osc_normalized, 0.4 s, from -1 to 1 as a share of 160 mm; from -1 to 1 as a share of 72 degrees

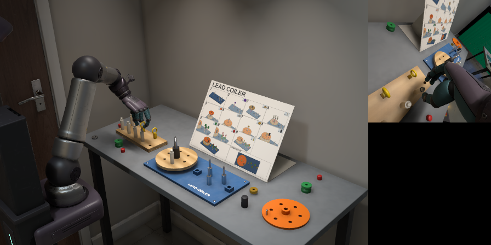R 524 181 904, 0 -1 -100, 34 -94 1, 27, tips 15 26 124, 24 68 125, 6 68 126, -10 40 66, -21 39 60. Base. Camera -463 -1225 1733, 59 68 -44, 74 -68 -5

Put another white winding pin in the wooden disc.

[-0.001, -0.005, -0.003, 0.000, 0.000, 0.000, 0.43, 0.000, 0.000, 0.000, 0.000, 0.000, 0.000, 0.000, 0.000, 0.000, 0.000, 0.000, 0.000, 0.000, 0.000, 0.000, 0.000, 0.000, 0.000]
